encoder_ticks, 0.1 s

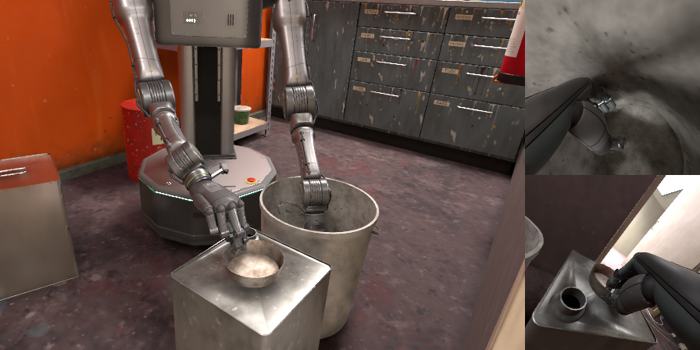R joints 35 -9 49 30 -21 -39, 804 29 403, 41 22 -88, 77 43 47, 0, tips 17 48 147, 29 62 149, 6 64 149, -12 51 67, -26 49 61. L joints 33 5 29 2 -38 12, 668 256 190, -24 -2 -97, -97 -10 24, 61, tips 18 -16 148, 25 -94 149, 5 -96 149, -15 -95 144, -32 -97 130. Torso joints 440. Camera 1492 -59 898, -89 18 -42, 17 98 5
2443,1942,2602,2389,1810,1599,0,17,48,147,29,62,149,6,64,149,-12,51,67,-26,49,61,2425,2104,2375,2075,1618,2186,61,18,-16,148,25,-94,149,5,-96,149,-15,-95,144,-32,-97,130,440

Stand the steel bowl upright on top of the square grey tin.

2443,1942,2598,2394,1812,1594,0,23,82,130,23,40,138,6,44,137,-12,50,67,-25,49,61,2425,2105,2375,2075,1617,2185,62,18,-16,148,25,-94,149,5,-97,149,-15,-95,144,-32,-97,130,440
